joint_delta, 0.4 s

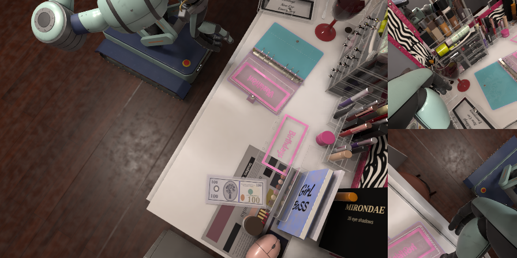R joints 41 64 -34 124 -111 87 36, 517 -305 81, 83 21 -51, -52 -4 -86, 44, tips 15 17 124, 21 76 125, 4 75 125, -12 75 121. L joints 92 13 -74 96 56 -99 75, 567 -33 202, 0 0 -100, -100 0 0, 96, tips 15 12 123, 21 -106 124, 4 -106 125, -13 -107 122. Torso joints 252. Camera 647 -707 665, -12 23 -96, 87 50 1

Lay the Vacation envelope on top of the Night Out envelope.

R455588545563551439473499t500500500i500500500m500500500r500501500 L500500500499500500500500
